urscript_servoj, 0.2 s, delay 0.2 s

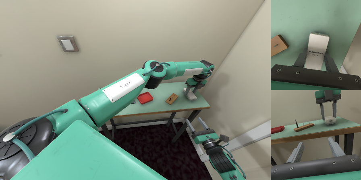R joints 6 41 -37 117 -7 -8 43, 556 -122 -2, 78 63 -4, 63 -78 0, 69. L joints 89 -11 -109 29 -73 81 -105, 757 -61 33, -2 1 -100, 59 -80 -2, 47. Torso joints 549. Head 30 44. Camera 127 38 544, 62 36 -70, 50 -87 0
servoj([0.1030, 0.7114, -0.6417, 2.0353, -0.1241, -0.1392, 0.7425]) # right
rq_move(94) # right
servoj([1.5620, -0.1979, -1.9055, 0.4981, -1.2751, 1.4197, -1.8336]) # left
rq_move(146) # left
set_torso([0.549])
set_head([0.5223, 0.7684])

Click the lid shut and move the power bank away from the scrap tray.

servoj([0.1024, 0.7113, -0.6416, 2.0350, -0.1240, -0.1383, 0.7424]) # right
servoj([1.5490, -0.2006, -1.9091, 0.4908, -1.2825, 1.4012, -1.8361]) # left
rq_move(95) # left
